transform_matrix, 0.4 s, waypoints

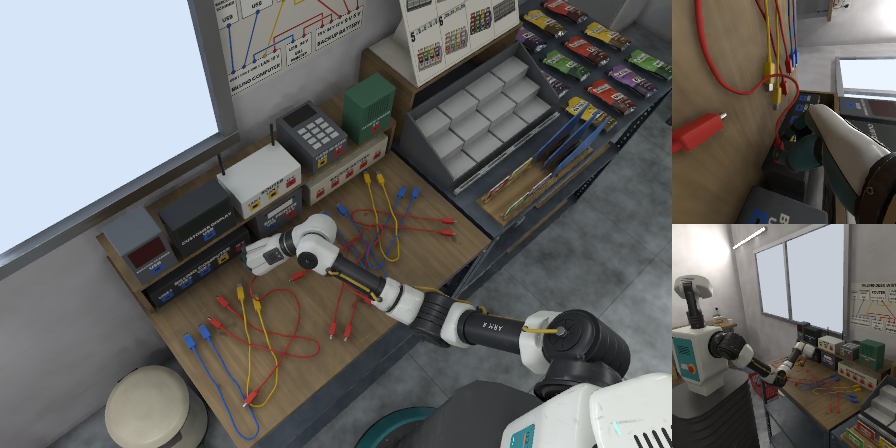R 683 -293 866, 66 -29 -69, 39 92 -1, 1, tips 17 36 124, 16 58 126, 6 45 63, -10 43 56, -22 42 51. Base. Camera 346 167 1967, 13 -49 -86, -94 -34 5
matrix: -0.636 0.395 0.663 0.683 0.268 0.919 -0.290 -0.293 -0.723 -0.007 -0.691 0.866; gripper: 0.001; thumb: 0.017 0.036 0.124; index: 0.016 0.058 0.126; middle: 0.006 0.045 0.063; ring: -0.010 0.043 0.056; little: -0.022 0.042 0.051
base: 0.000 0.000 0.000

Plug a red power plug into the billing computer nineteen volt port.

matrix: -0.640 0.383 0.666 0.691 0.259 0.924 -0.282 -0.297 -0.723 -0.008 -0.690 0.867; gripper: 0.000; thumb: 0.018 0.049 0.120; index: 0.018 0.044 0.121; ring: -0.011 0.043 0.055; little: -0.021 0.041 0.051
base: 0.000 0.000 0.001
